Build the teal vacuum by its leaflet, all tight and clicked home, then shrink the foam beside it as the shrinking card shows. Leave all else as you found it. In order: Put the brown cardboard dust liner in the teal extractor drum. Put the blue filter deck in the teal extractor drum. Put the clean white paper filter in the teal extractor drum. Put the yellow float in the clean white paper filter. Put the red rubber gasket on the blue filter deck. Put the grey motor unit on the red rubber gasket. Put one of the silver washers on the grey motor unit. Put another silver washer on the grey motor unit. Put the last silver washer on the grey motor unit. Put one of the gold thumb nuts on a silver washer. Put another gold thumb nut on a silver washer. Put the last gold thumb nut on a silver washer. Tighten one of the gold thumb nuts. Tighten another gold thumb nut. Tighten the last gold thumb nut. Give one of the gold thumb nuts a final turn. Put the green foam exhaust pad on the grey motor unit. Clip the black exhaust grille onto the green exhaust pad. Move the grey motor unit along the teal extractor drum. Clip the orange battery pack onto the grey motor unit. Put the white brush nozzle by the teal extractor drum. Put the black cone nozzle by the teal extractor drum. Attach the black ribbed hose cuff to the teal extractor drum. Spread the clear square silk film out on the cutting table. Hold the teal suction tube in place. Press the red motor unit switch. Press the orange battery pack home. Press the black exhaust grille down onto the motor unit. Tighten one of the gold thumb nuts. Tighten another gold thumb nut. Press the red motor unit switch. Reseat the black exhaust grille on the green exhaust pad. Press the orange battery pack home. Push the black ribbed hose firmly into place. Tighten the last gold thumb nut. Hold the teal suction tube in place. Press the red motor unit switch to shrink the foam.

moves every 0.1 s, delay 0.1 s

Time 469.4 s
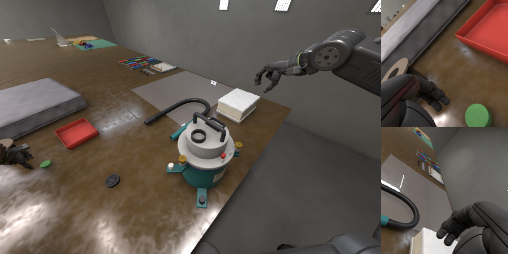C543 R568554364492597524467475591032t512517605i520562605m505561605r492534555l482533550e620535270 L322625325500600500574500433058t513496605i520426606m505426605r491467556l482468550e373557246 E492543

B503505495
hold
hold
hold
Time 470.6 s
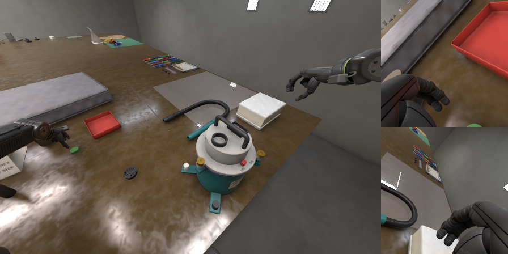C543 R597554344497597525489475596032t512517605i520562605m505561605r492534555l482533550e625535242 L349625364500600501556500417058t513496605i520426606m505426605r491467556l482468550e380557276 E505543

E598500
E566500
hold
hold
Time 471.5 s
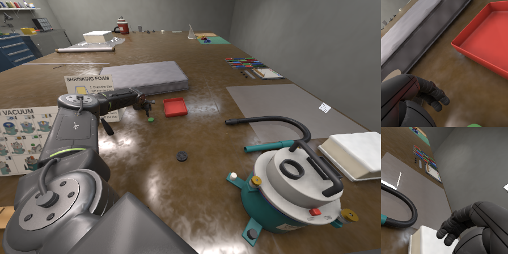C543 R640554284509597523535475590032t512517605i520562605m505561605r492534555l482533550e617535181 L431625419500600500511500401058t513496605i520426606m505426605r491467556l482468550e417557326 E534543

L503521494500501500500
L503526494
L502524496
L501521497
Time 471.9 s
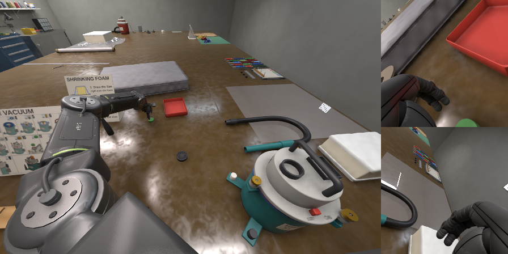C543 R640554284509597523535475590032t512517605i520562605m505561605r492534555l482533550e617535181 L432632418500600500510500400058t513496605i520426606m505426605r491467556l482468550e418560327 E534543

L500518498
L499512498
hold
hold
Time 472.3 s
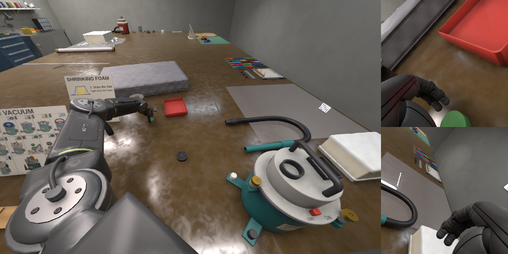C543 R640554284509597523535475590032t512517605i520562605m505561605r492534555l482533550e617535181 L432637418500600500510500400058t513496605i520426606m505426605r491467556l482468550e419562328 E534543

hold
L500499499
hold
Lt500496500i500504500m500505500
hold
Lt500496500i500504500m500505500
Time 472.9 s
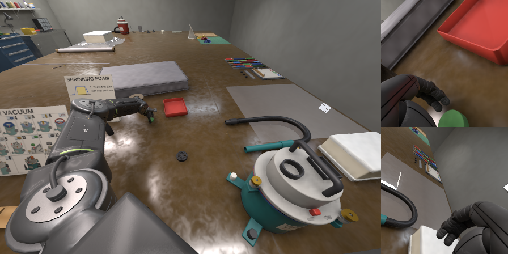C543 R640554284509597523535475590032t512517605i520562605m505561605r492534555l482533550e617535181 L432638418500600500510500400054t513494605i520428606m505428605r491467556l482468550e420562328 E534543

Lt500496500i500505500m500505500
Lt500496500i500505500m500505500
Lt500496500i500505500m500505500
Lt500496500i500505500m500505500
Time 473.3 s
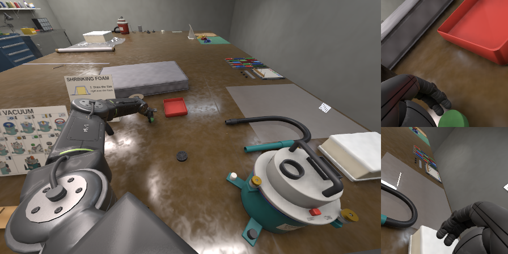C543 R640554284509597523535475590032t512517605i520562605m505561605r492534555l482533550e617535181 L432638418500600500510500400043t513490605i520434606m505434605r491467556l482468550e420562328 E534543

Lt500496500i500506500m500505500
Lt500496500i500506500m500505500
Lt499500500i500506500m500505500
Lt500497499i499502499m500502499
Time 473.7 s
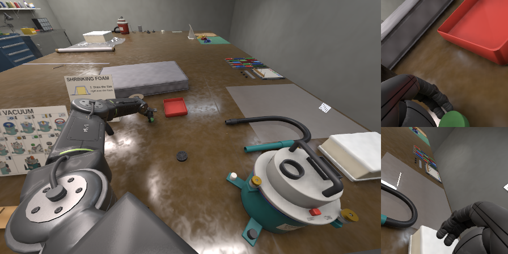C543 R640554284509597523535475590032t512517605i520562605m505561605r492534555l482533550e617535181 L432638418500600500510500400036t513488605i520439606m505439606r491467556l482468550e420562328 E534543

Lt501490499i499503499m500503499r500499498l500499499
Lt502482497i499505499m500505498r500500497l501500498
Li499506499m500506498
Lt501483497i499509498m500508497r500500498l501499498
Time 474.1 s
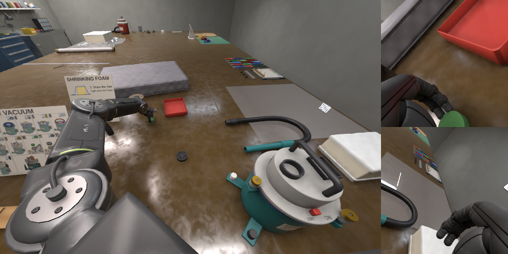C543 R640554284509597523535475590032t512517605i520562605m505561605r492534555l482533550e617535181 L432638418500600500510500400034t513486604i520440606m505439605r491466554l482467548e420562328 E534543

Lm500509497r500500498l501500498
Lr500500498
Lr500500498l500500498
hold
L500499498r500500498l500500498
hold
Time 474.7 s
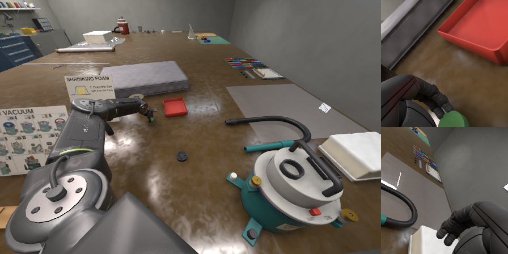C543 R640554284509597523535475590032t512517605i520562605m505561605r492534555l482533550e617535181 L432638418500600500510500400033t513486605i520440605m506439605r492466551l482467545e420562328 E534543

Lr500499498l500499498
hold
hold
L500487498
L504475496r500499499l500499500
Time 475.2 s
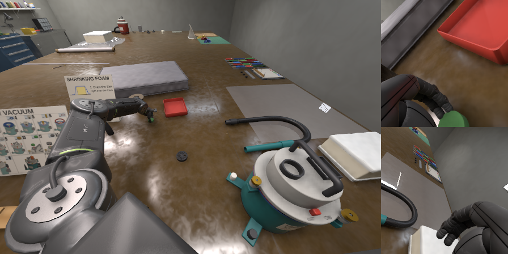C543 R640554284509597523535475590032t512517605i520562605m505561605r492534555l482533550e617535181 L432638418500600500510500400033t513486605i520440605m506439605r492466548l482466543e419562328 E534543

L521466487500503500500
L539465475500507500500
L553465467500509500500
L560465463500510500500e486487491
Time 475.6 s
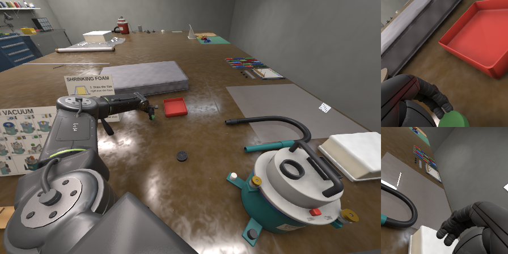C543 R640554284509597523535475590032t512517605i520562605m505561605r492534555l482533550e617535180 L438629414500600500507500400033t513486605i520440605m506439605r492465548l482465543e414557325 E534543

L562465462500511500500e491489494
L562466462499511500500e497490497
L561467462499511500500e502492500
L561466462499511499500e507491505
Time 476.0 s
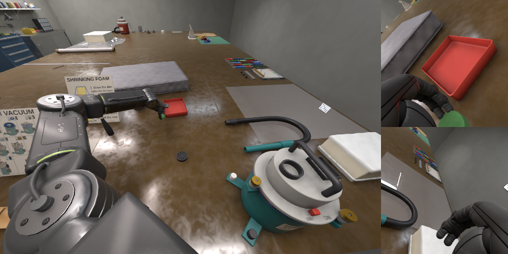C543 R640554284509597523535475590032t512517605i520562605m505561605r492534555l482533550e617535181 L458618402500600501495501400033t513486605i520440605m506440605r492465548l482465543e410554322 E534543

L561466462499511499500e511490508
L561466462499511499500e516488511
L561467462499511500500
L561467462499511500500
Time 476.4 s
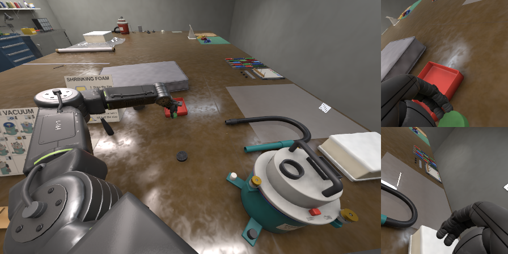C543 R640554284509597523535475590032t512517605i520562605m505561605r492534555l482533550e617535181 L479606390500600501482501402033t513486605i520440605m506440605r492465548l482465543e412550323 E534543

L562466462499510500500
L562467462499510500500
L561466462500511500500e536479516
L560467462500511500500
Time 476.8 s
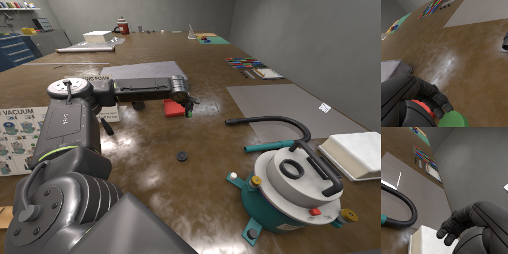C543 R640554284510597523535475590032t512517605i520562605m505561605r492534555l482533550e617535181 L502593376500600500469500405033t513486605i520440605m506440605r492465548l482465543e424544330 E534543

L560467462500511500500e543475513
L560467462499510499500e547468509
L560466463499510499500e550460504
L560466463499510499500e551461500
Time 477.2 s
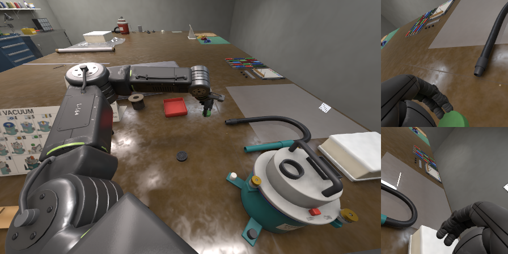C543 R640554284510597523535475590032t512517605i520562605m505561605r492534555l482533550e616535181 L523582363500600500458500409033t513486605i520440605m506440605r492465548l482465543e439533333 E534543

L560466463500511500500e553459494
L559466463500511500500e554465491
L559466463500511499500e554472490
L559467463500510499500e554479489
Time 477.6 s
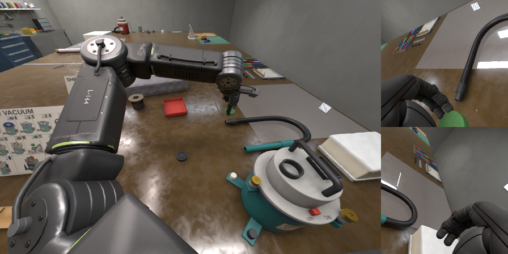C543 R640554284509597523535475590032t512517605i520562605m505561605r492534555l482533550e616535181 L542572352499600500448500415033t513486605i520440605m506440605r492465548l482465543e453523332 E534543

L559467463500510499500e554476482
L559467463500510499500e555477477
L559466463500511499500e555482475
L556468465500510499500e552489476
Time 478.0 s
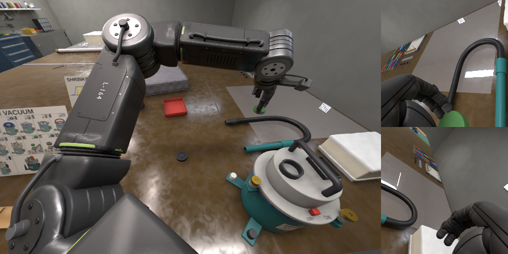C543 R640554284509597523535475590032t512517605i520562605m505561605r492534555l482533550e616535181 L563561340499600500438499422033t513486605i520440605m506440605r492465548l482465543e471514326 E534543

L539478475500507499500
L519489487
hold
hold
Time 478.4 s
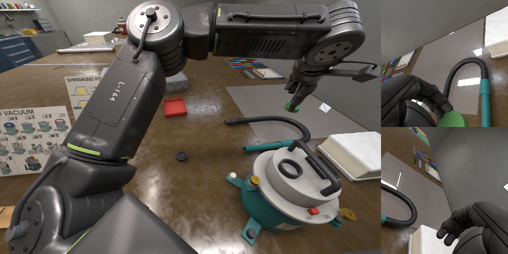C543 R639554285509597524536475590032t512517605i520562605m505561605r492534555l482533550e616535181 L578552330499600500431499428033t513486605i520440605m506440605r492465548l482465543e485512320 E534543

hold
hold
hold
Lt500484497m499508498r500499499
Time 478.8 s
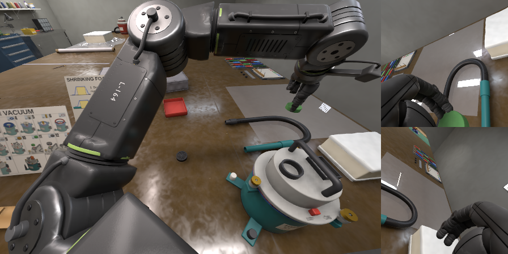C543 R640554284509597523535475590032t512517605i520562605m505561605r492534555l482533550e616535181 L578552330500600500431500428033t513486605i520440605m506440605r492465548l482465543e485512320 E534543

L497499501
hold
hold
hold
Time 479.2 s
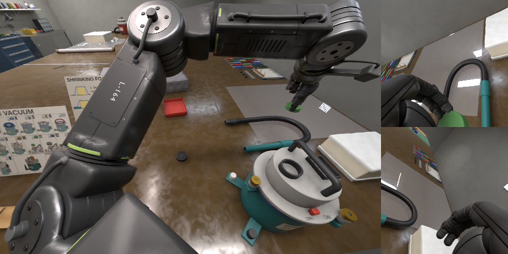C543 R640554284509597524535475590032t512517605i520562605m505561605r492534555l482533550e616535181 L578552331500600500431500428033t512486605i520440605m505439605r492464547l482465543e485512320 E534543

L498500499
hold
hold
B499498502
B496493508
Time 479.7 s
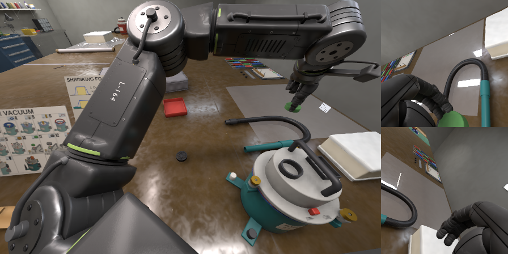C543 R640554284509597524535475590032t512517605i520562605m505561605r492534555l482533550e616535181 L578552330500600500431500428033t512486605i520440605m505439605r492464547l482465543e485512320 E534543

B493485516
B489476524
B485468532
B482461539
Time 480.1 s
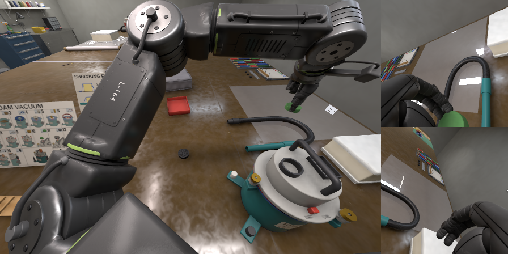C543 R640554284510597523535475590032t512517605i520562605m505561605r492534555l482533550e617535179 L578552330500600499431500428033t512486605i520440605m505439605r492464547l482465543e486511319 E534543

B480455546
B477450551
B476445556
B475442559
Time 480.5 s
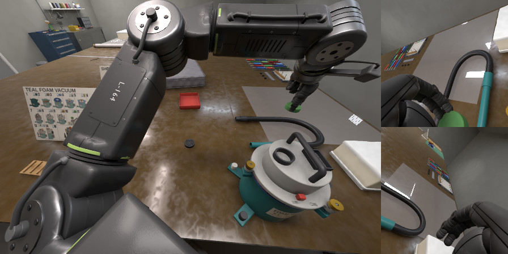C543 R640554284509597523535475590032t512517605i520562605m505561605r492534555l482533550e616535180 L578552330500600500431500428033t512486604i520440605m505439605r492464547l482465543e485512320 E534543

B474440561
B473439562
B473439563
B474440561
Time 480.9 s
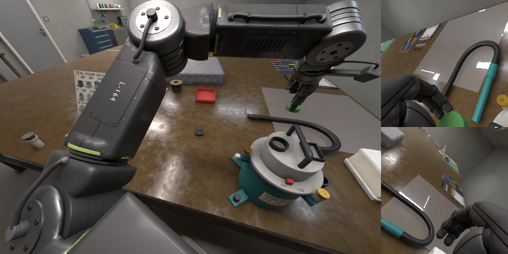C543 R640554284509597524535475590032t512517605i520562605m505561605r492534555l482533550e616535181 L578552330500600500431500428033t512486605i520440605m505439605r492464547l482465543e485512320 E534543

B475442558
B476446554
B478452550
B481457544
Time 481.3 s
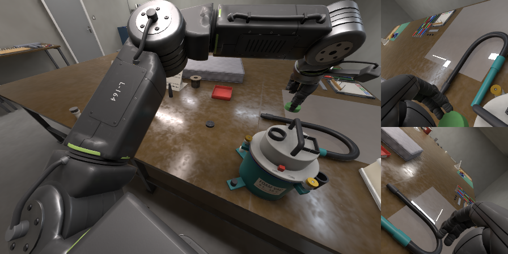C543 R640554285509597524535475590032t512517605i520562605m505561605r492534555l482533550e618535182 L578552331500600500431500428033t512486604i520440605m505439605r492464547l482465543e484512318 E534543

B484464537
B487471530
B490479522
B493487514
